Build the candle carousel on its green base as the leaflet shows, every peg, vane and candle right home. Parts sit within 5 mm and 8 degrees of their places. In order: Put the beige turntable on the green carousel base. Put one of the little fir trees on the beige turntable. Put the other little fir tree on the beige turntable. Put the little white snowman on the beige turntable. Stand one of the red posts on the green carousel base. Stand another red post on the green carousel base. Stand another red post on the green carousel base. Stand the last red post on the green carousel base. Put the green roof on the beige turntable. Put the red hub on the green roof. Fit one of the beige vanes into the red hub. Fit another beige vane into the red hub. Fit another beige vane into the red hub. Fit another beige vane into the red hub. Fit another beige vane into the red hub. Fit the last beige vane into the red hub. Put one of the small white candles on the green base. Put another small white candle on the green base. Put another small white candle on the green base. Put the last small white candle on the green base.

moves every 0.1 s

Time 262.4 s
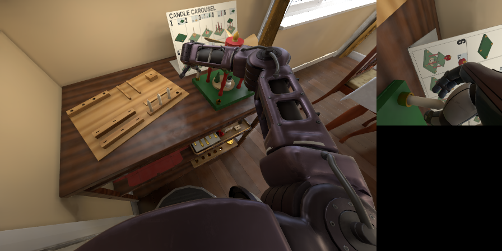C557 R515594402554579530455498589028t513519604i520560605m506560606r492534556l482533550e550545323

R498473497499501504500
R495476493498501508500
R486486485496503515500
R478496476494505522500
R471505468492506527500e514503498
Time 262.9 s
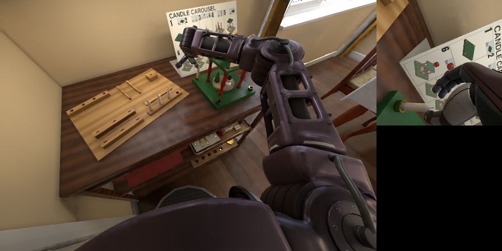C557 R509586397539589524459494591028t513519604i520560605m506560606r492534556l482533550e555542323

R469509465491506528500
R470511464491507529500
R473512466491507529500
R477511469492508530500
R480510472492508530500
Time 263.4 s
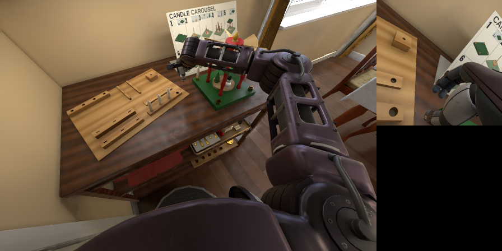C557 R494592380494599509474490596028t513519604i520560605m506560606r492534556l482533550e563548321

R485508477492507527500
R489507481493506525500e518517492
R493506485494506522500
R495505487494505520500
R496504490495505518500
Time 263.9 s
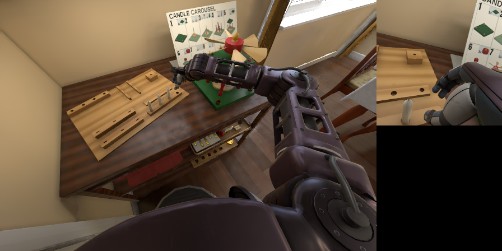C557 R488595371454589501489493599028t513519604i520560605m506560606r492534556l482533550e572557317

R497503492495504517500
R498503494496504515500
R500502495496504514500
R500502495497504512500
R500501497497503510500
